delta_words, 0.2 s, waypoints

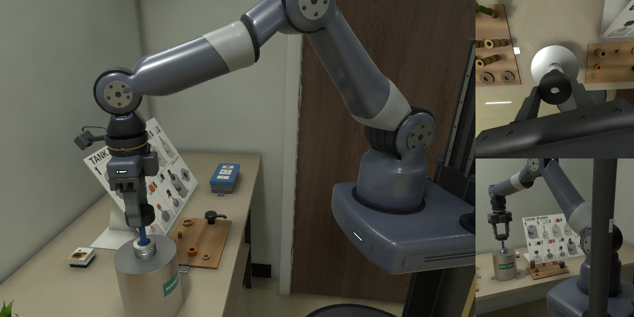R -191 298 499, 0 100 1, -9 -1 100, 51. Base. Camera 532, -1 37 93, 100 2 0

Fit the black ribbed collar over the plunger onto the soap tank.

R left 1 down 6 away 1 tipaway 0 close 9 B500500500
